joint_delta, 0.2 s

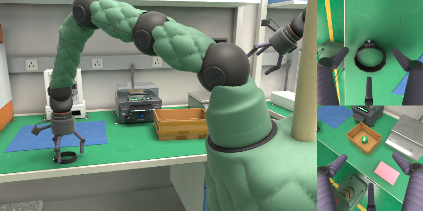R joints 3 -30 32 130 53 16 55, 413 -134 348, 61 44 -66, 78 -48 40, 102. L joints 45 51 -6 85 -23 38 -78, 450 584 18, -1 -1 -100, 77 64 -1, 99. Torso joints 270. Camera -550 461 463, 94 -21 -26, -22 -98 0

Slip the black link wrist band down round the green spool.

R500500500500500500500501 L501501502500498496502500
